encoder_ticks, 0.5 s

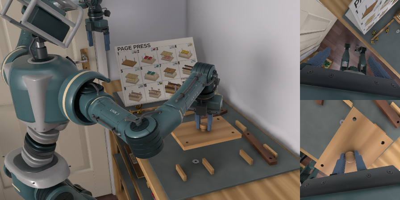R joints 88 105 -72 113 100 -94 -12, 314 -490 155, 17 8 -98, 38 -93 -1, 27. L joints 138 37 -106 100 -51 98 -120, 388 150 310, 0 0 -100, 0 -100 0, 110. Torso joints 369. Base. Camera -485 -1026 708, 64 63 -43, 69 -72 -4
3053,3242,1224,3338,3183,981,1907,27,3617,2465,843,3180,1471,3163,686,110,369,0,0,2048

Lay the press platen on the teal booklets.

3034,3005,1265,3281,3138,957,2066,17,3618,2466,843,3181,1471,3163,686,110,369,0,0,2048
